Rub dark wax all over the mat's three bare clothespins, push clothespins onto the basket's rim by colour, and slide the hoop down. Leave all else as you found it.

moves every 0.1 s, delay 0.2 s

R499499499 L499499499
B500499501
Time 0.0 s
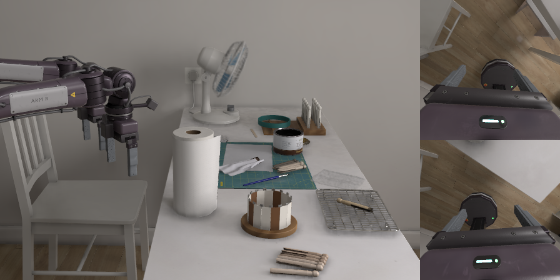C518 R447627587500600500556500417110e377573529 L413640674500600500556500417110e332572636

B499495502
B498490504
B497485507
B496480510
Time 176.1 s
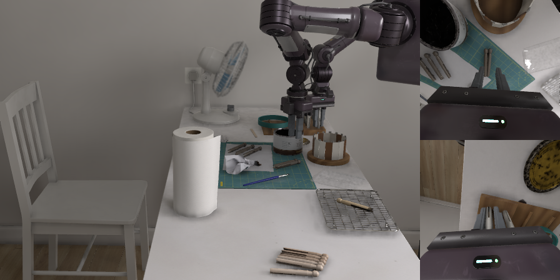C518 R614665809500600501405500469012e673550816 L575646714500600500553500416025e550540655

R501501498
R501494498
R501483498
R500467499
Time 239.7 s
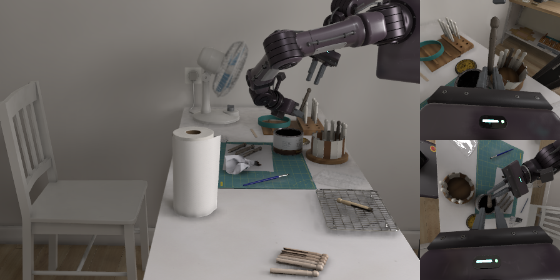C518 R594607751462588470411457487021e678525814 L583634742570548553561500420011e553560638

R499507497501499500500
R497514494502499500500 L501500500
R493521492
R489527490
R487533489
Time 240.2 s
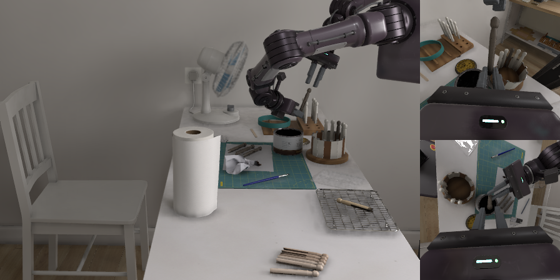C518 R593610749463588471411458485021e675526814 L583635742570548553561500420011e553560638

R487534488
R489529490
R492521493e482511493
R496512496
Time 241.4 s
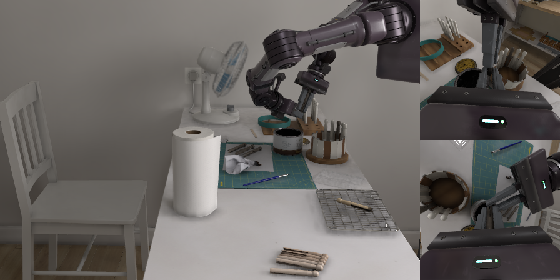C518 R584631743462588471411457485013e659537810 L583635742570548553561500421011e553560638

hold
hold
hold
hold
hold
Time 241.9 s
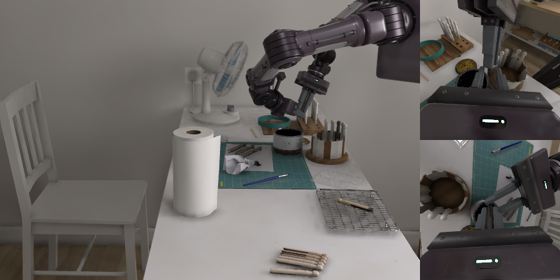C518 R584631742462588471411457485013e659537810 L583634742570548553561500420026e553560638

L498497497
L493494493
R503499500500502498500 L483487486
R504500500499505496500 L477482481
R508500501498513492500 L481485484
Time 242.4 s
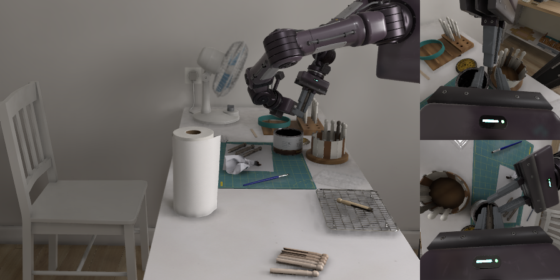C518 R584631742462588471411457485013e659537810 L581633740569548553561500421026e553559637

R513500503498522488500 L490492491
R517501505497530484500e489499493 L496496497
R520501505497536481500e487498492
R521500506499540481500e485499490 L502499500
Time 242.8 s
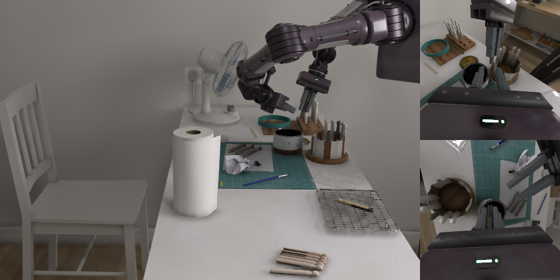C518 R587631743468592476405468505013e657537809 L573628734569548553561500421026e553555632

R521500506501541482500 Le500498502
R521500505503541484500
R520500504504539486500
R516500504505532489500e486499490
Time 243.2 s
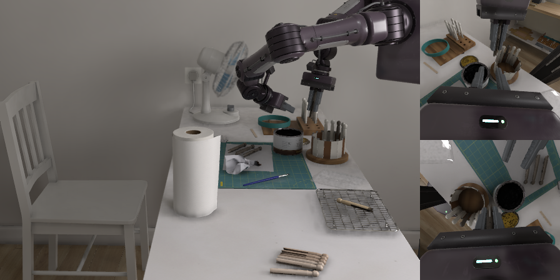C518 R596632746484598488420494559013e652537806 L573627734570548553561500421026e553555632

R513500504504524492500e488491489
R508500502502514496500e494490494
R504500501501506499500
hold
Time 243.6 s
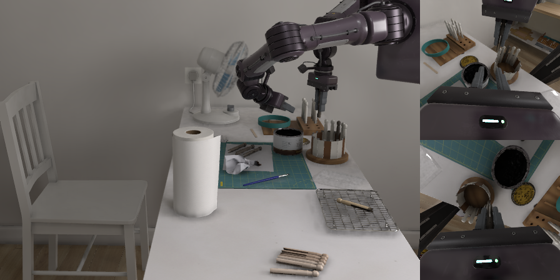C518 R603632747499600499457500590013e646536801 L573627734570548553561500421026e553554632

hold
hold
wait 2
R502504500
R502510500
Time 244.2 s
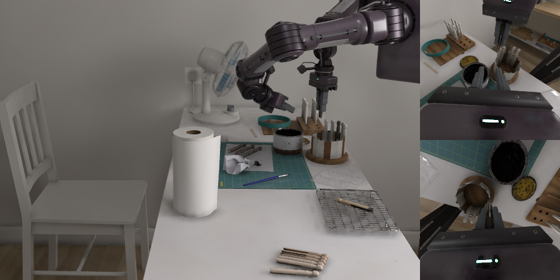C518 R603632748500600500462500592013e646534801 L573627734570548553561500421026e553554632

R501519500
R501526500
R501525500
R501519500500500500500
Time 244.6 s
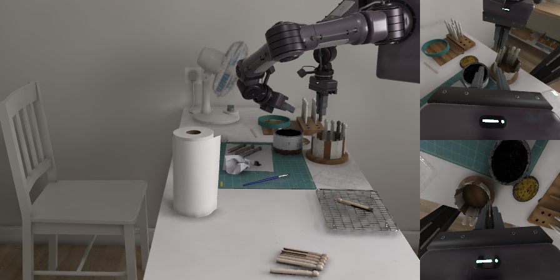C518 R603637748500600500462500592013e645537801 L573627734570548553561500421026e553554632

R502515500
R502513500
R503515500
R503521501e495510495
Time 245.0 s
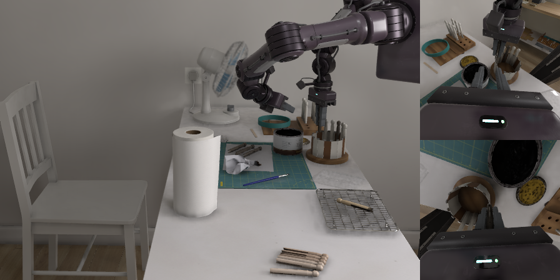C518 R603646747500600500462500592013e643543800 L573627734570548553561500421026e553554632

R503522501500500499500
R503519501
R503513501
hold
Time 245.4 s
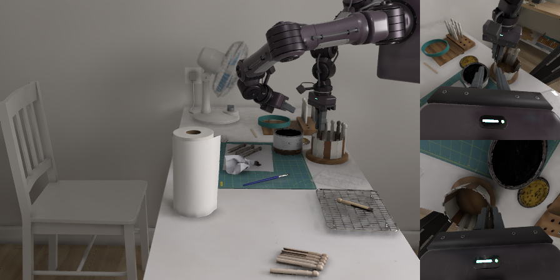C518 R603650747500600500462500592013e642545799 L573627733570548553561500421026e553554632

hold
R504510501
R505514501
R505518501
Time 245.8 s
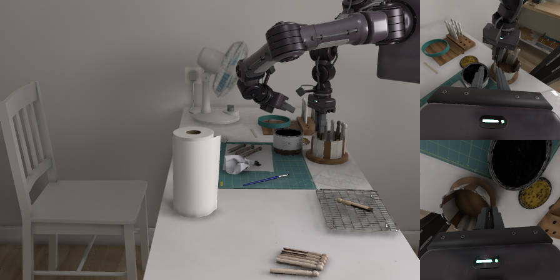C518 R603652747500600500462500592013e642546798 L573627734570548553561500421026e553554632

R504522501
R504523501
R504523501
R504520500
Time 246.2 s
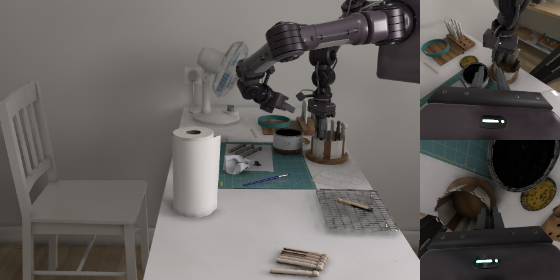C518 R603657747500600500462500592013e641549798 L573627734570548553561500421026e553554632

R504517500
R504513500
hold
hold
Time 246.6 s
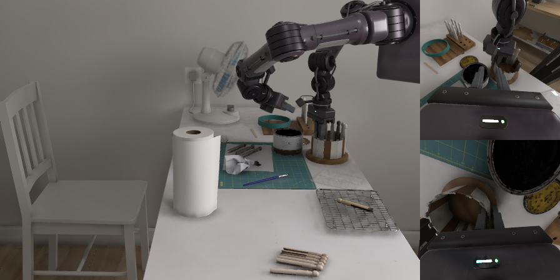C518 R603662747500600500462500592013e641552797 L573627734570548553561500421026e553554632

R502505500
R501501500500500500510
R501500500500500501508
hold
hold
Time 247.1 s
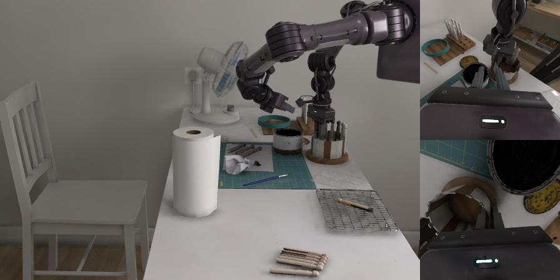C518 R603662747500600501462500592013e641552797 L573627734570548553561500421026e553554632

hold
R501500500
R501498500
R501492500
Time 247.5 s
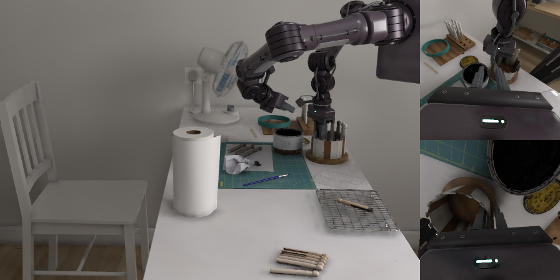C518 R603662747500600501462499592021e641552797 L573627734570548553561500421026e553554632

R501483500e500488501
R501468500e501479502
R501456500
R502455501500501500500
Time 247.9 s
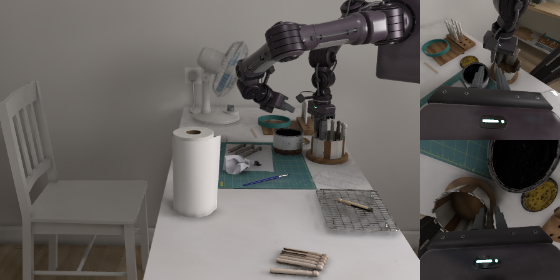C518 R603656747500600501462499592021e641550798 L573627734570548553561500421026e553554632

R502462504500502499500
R503476513500506499500
R504488523500511500500
R507496536500516500500e526496519
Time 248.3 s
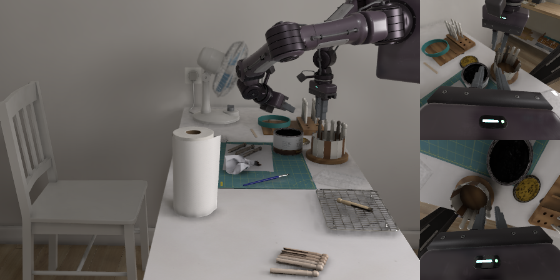C518 R603638749500600501464499593021e644539801 L573627734570548553561500421026e553554632

R508499546499520500500e532496520
R509500551500523500500
R509499553500525500500
R509499553500525500500
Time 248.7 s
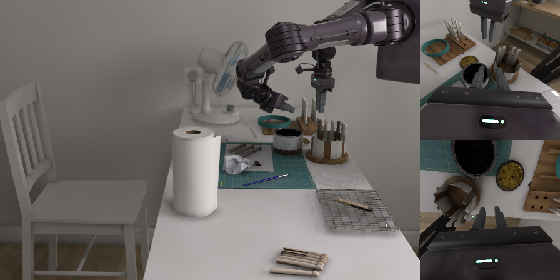C518 R606637763500600500486500599021e656537808 L573627734570548553561500421026e553555632

R509500553500524500500
R508500552500524500500e525500508
R508499553500524500500
R508499553501524500500
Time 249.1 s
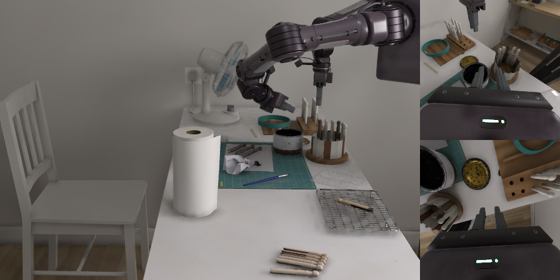C518 R610637790500600500528500596021e671538815 L573627734570548553561500421026e553555632

R509499552501524500500
R508499548500523501500
R507499544500521500500e505500501
R506499533501515500500
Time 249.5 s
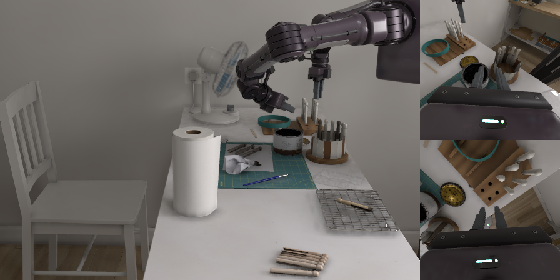C518 R613636813500600500561500579021e681539817 L573627734570548553561500421026e553555632

R503499521501510500500
R502500510500505500500
R501499502
hold
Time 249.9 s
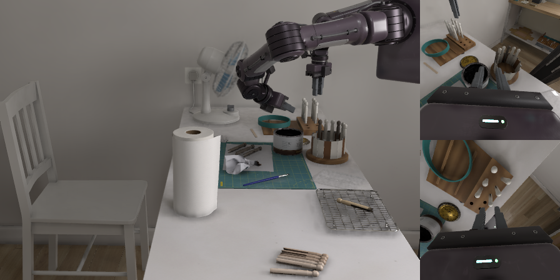C518 R615636827500600500577500564021e683539818 L573627734570548553561500421026e553554632

hold
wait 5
R501499498
hold
hold
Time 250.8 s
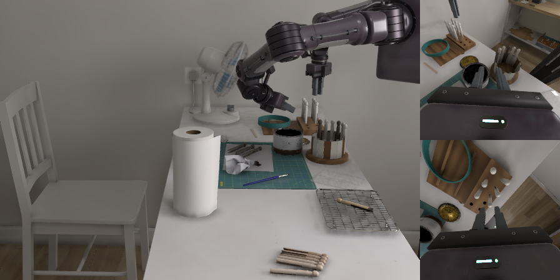C518 R615636827500600500577500564021e683539818 L573627734570548553561500421026e553554632

hold
R501506499 L498502501498500502500
R501514499 L494506504494499506500
R501523499 L488511508488498511500
R502529499 L482515512483497515500
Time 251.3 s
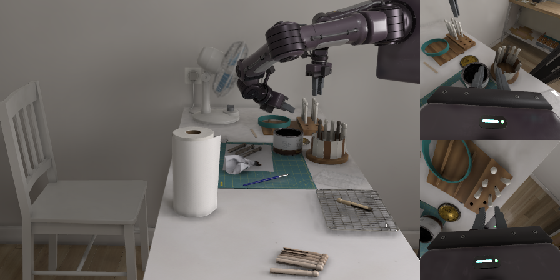C518 R615637826500600500577500564021e683540818 L573628734569550553561500421026e553554632

R501536499500500501500 L477518514479495520500
R501540499 L474520515477495523500
R501537500e485516497 L471520515476494525500e498482559
R501530500 L471518514477493525500e502484562
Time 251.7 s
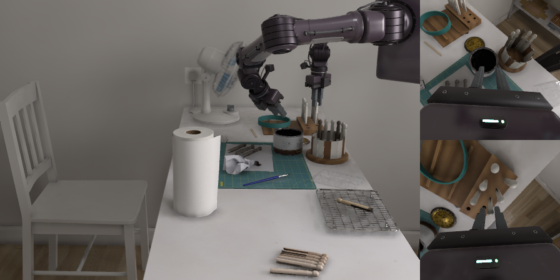C518 R615650826500600499577501564021e681546817 L565634739553575540565495424026e550550644

R501520499 L473516513480494524500e508489562
R501511498 L477514511482495522500
R500504499 L483509508487496516500
R501502498500500500479 L489505504492497510500
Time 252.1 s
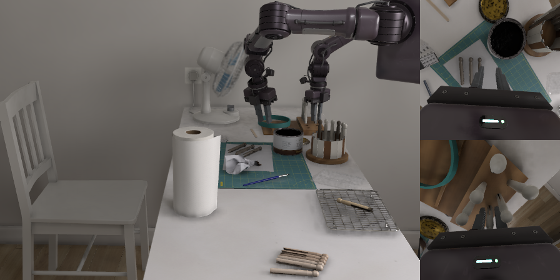C518 R615664826500600499577501564021e676552816 L552643746518597514574496433026e551543669

L494503501496498506500
hold
hold
L501500499
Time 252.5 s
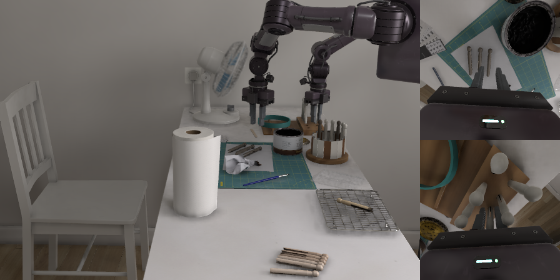C518 R615665826499600500577501564021e676552816 L546646749500600500577500437026e555543682

hold
R501501498
R501493498
R501483498
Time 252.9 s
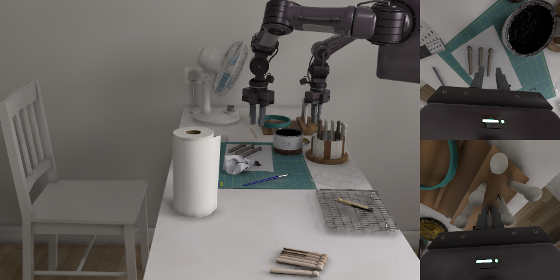C518 R615665826499600500577501564012e676552816 L546646749500600500577500437026e555543682

R501467499
R502456498
R501450498e507477502 Le501502502
R500450497500499499500
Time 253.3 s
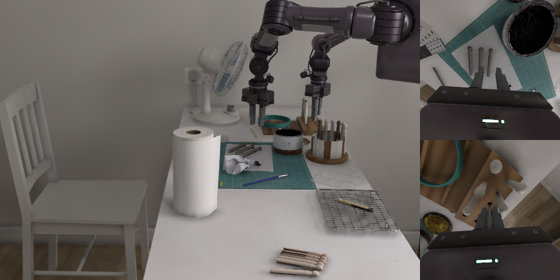C518 R615655826499600500577501564012e679549817 L546646749500600500577500437026e555543682

R499458493500496499500
R498470485500492500500
R495482473500485500500
R493491461500478500500
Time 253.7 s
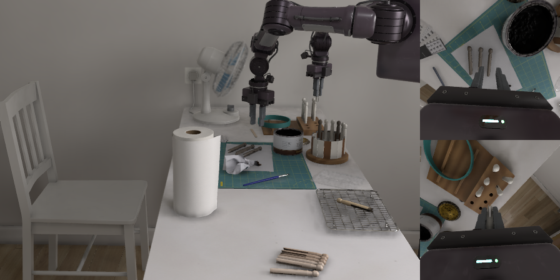C518 R615635824499600500574501567012e684539818 L546646749500600500577500437026e555543682

R491496452500473500500e481494496
R490499448501470500500
R490499446501469500500
R490499446500469500500
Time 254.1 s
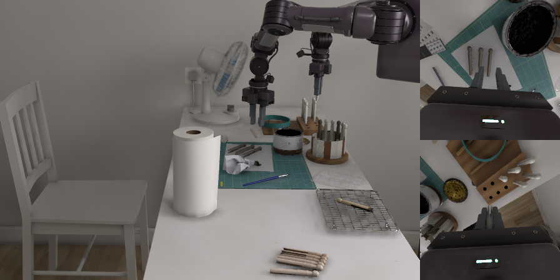C518 R611632807499600500546501589012e681536817 L546646749500600500577500437026e555543682

R490500446500469500500e468496490
R490500447500469500500e465495487
R490499447500469500500e466496486
R490499446500469500500e463498482
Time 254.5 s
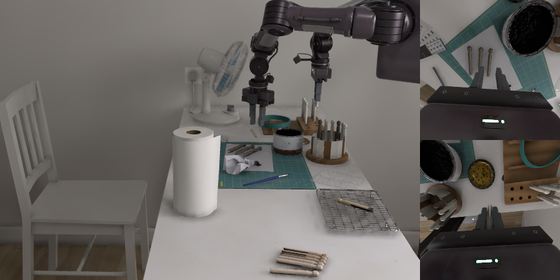C518 R607632783499600500499500600012e670535814 L546646749500600500577500437026e555543682

R491499446500470500500e462499479
R491499448500470500500e463498476
R492499454500473500500e467497475
R493499461500478500500
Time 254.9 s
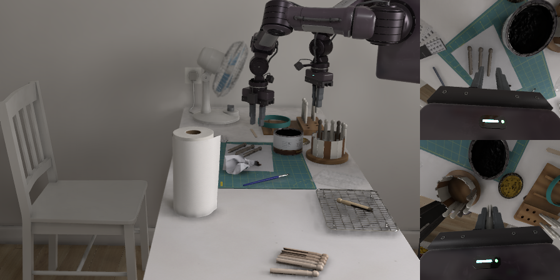C518 R602632760500600500453500588012e654533806 L546646749500600500577500437026e555543682

R495499473499485500500
R498500485499491500500
hold
R501499499
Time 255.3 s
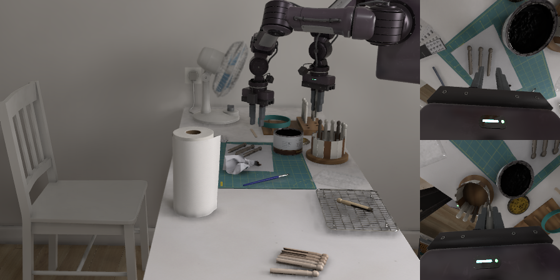C518 R599632745500600500430500571012e642532797 L546646748500600500577500437026e555543682

hold
hold
hold
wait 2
R501500501
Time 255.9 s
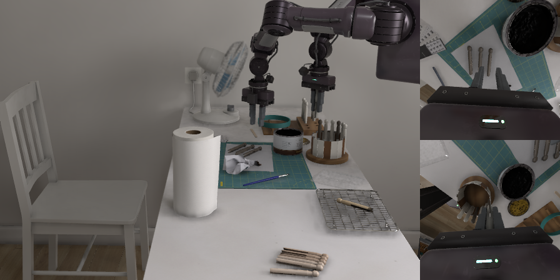C518 R599632744500600500428500569012e641532796 L546646748500600500577500437026e555543682

hold
hold
hold
R501504500
R501511500
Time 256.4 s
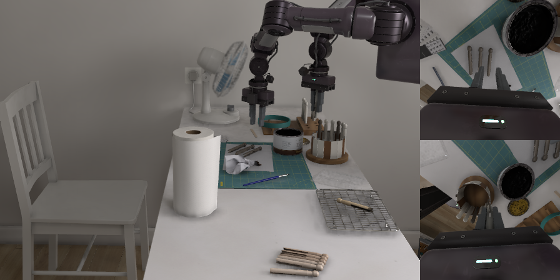C518 R599632744500600500428500569012e641532796 L546646748500600500577500437026e555543682

R501520500
R501526500
R501524500
R502520500
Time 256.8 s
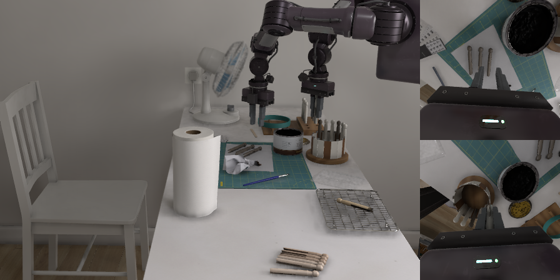C518 R598639744500600500428500569012e640535796 L546646748500600500577500437026e555543682

R502515500
R502513500
R502514500
R502520501e496510496
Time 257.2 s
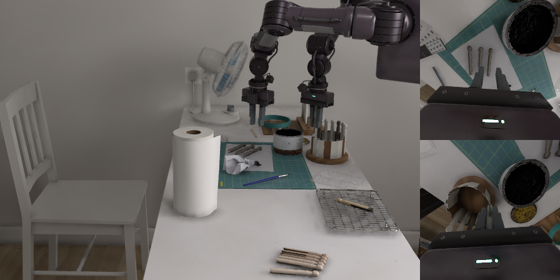C518 R599647745500600500428500569012e639541795 L546646748500600500577500437026e555543682

R502520501500499499500
R502517501
R503513501
hold
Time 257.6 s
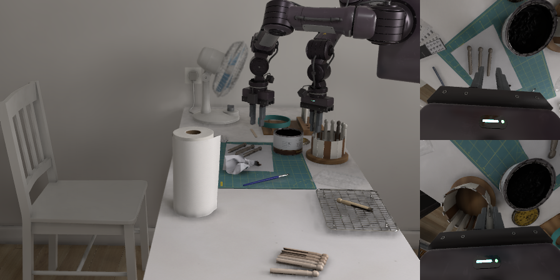C518 R599651744500600499427500568012e638543794 L546646748500600500577500437026e555543682

hold
hold
R503509501
R503513501
R503517501
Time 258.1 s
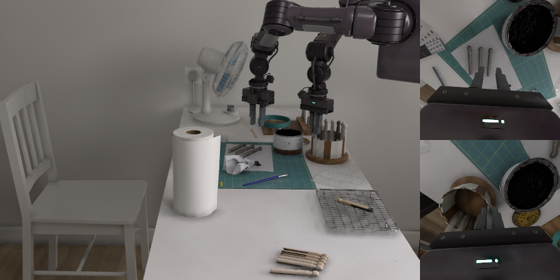C518 R599653744499600499427500568012e638544794 L546646748500600500577500437026e555543682

R503521501
R503522501
R503522500
R503519500
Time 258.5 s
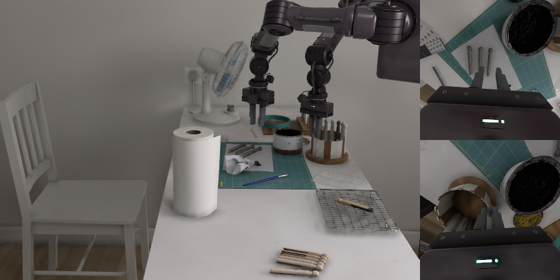C518 R599657744500600499427500568012e637547794 L546646748500600500577500437026e555543682

R503516501
R504512501
hold
hold
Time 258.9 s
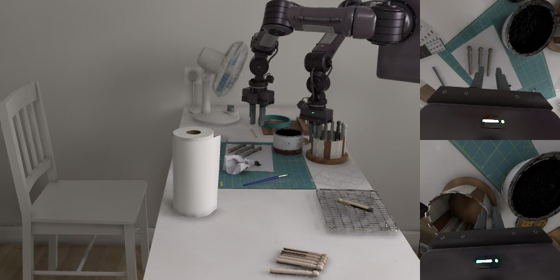C518 R599662744500600500427500568012e636550793 L546646748500600500577500437026e555543682

hold
hold
hold
R502505500
R501500499500500500510
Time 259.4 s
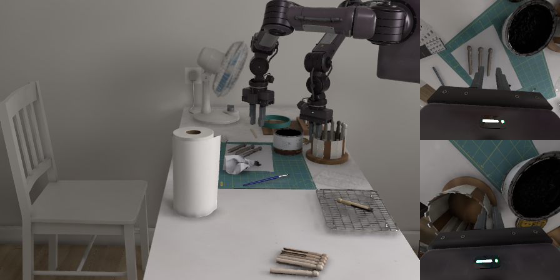C518 R599662744500600500427500568012e636550792 L546646748500600500577500437026e555543682

R501499499500500501509
hold
hold
hold
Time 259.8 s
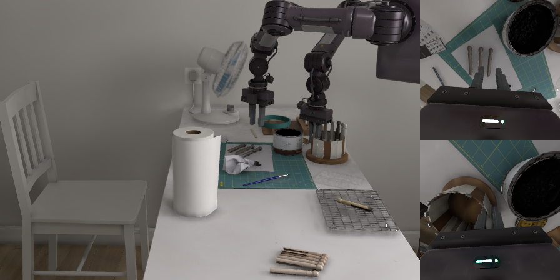C518 R599662744500600500427500568012e636550792 L546646749500600500577500437026e555543682

hold
R501498500 L501501499
R500492500e500493501 L498506496
R500483500e501487502 L493512490e499506498
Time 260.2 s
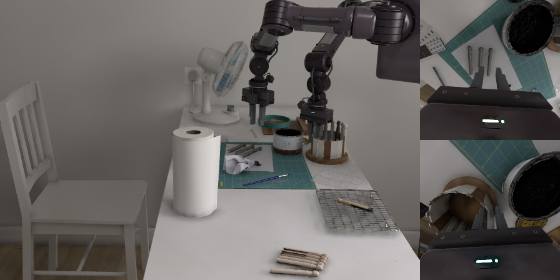C518 R599662744500600500427500568021e636550793 L546646748500600500577500437026e555543682

R501468499e504480504 L487522482e498509495
R501456500e506473506 L482530477
R502456501 L482533476
R502462504500501499500 L485529480
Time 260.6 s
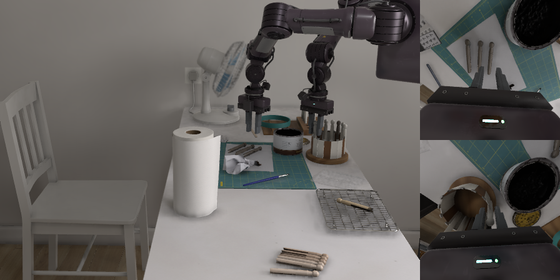C518 R599651744499600500427499568021e637545794 L541654743500600500577500437026e554545680

R502476513500504499500 L491524488
R503489523500506500500 L496520495
R504496536500508500500 L500516499
R505498547500510500500 L502512500
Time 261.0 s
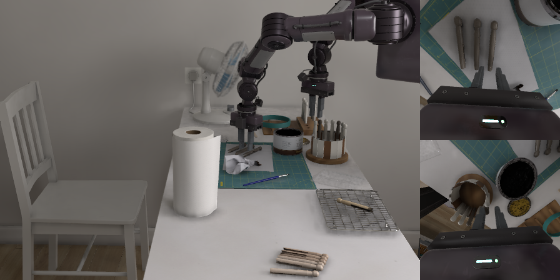C518 R599637748500600500430500571021e641535797 L535666736500600500577500437026e554552677

R505499552500512500500e529497520 L502507500
R505499552500513500500e528497517 L501503500500500500474
R504499552500513500500e527498515
R505499553500512500500 L501499499
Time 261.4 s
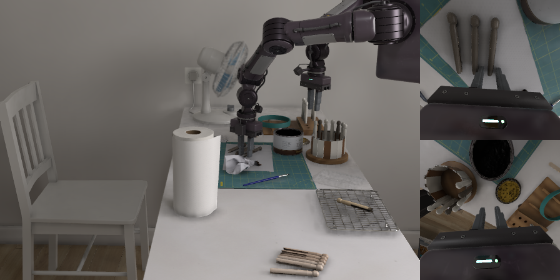C518 R601636769500600500442500582021e653534806 L535671736500600500577500436026e555556678

R504499553500512500500
R505500553500513500500
R505500553501513500500
R505499552501512500500e509500503
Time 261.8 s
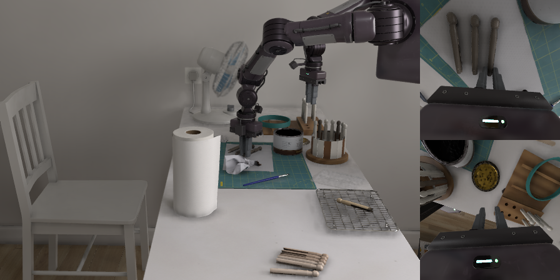C518 R602636793500600499459501591021e665534812 L535671736500600500577500436012e555557679

R504498550501512500500
R504498546500511500500
R504499536500509500500
R503499525501507500500 L501498499
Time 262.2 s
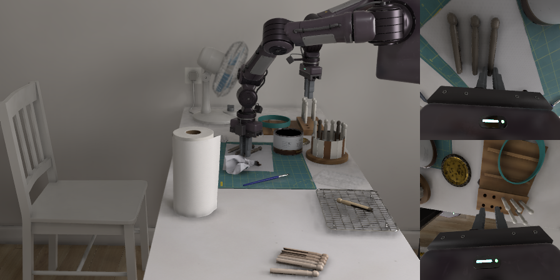C518 R604636816500600500477500597021e671534814 L535671736500600500577500436011e555557678

R501499513 L501493498
R500499504 L500486498
L500474498
L501463499e496477496
